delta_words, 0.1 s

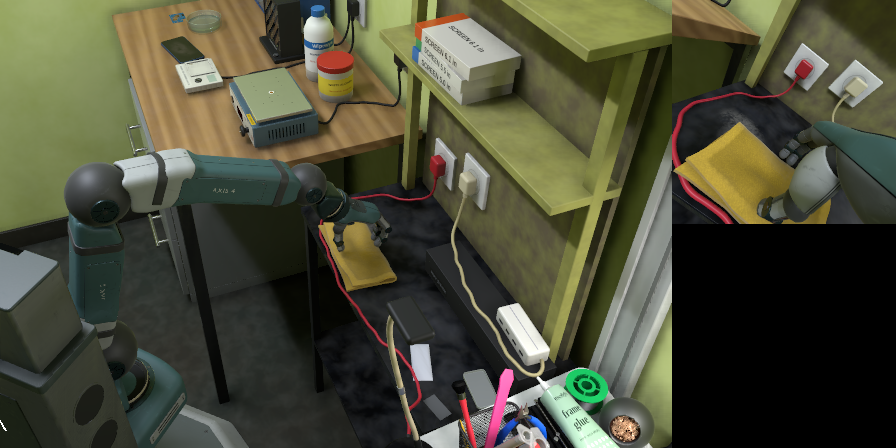R 29 969 1056, -3 99 10, 95 0 32, 59, tips 15 10 124, 21 84 125, 4 84 125. Camera 1672, -1 66 75, 100 2 0

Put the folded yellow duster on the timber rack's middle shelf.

R left 1 down 10 near 1 tipaway 1 cw 1 open 1t500500500i500500500m500500500
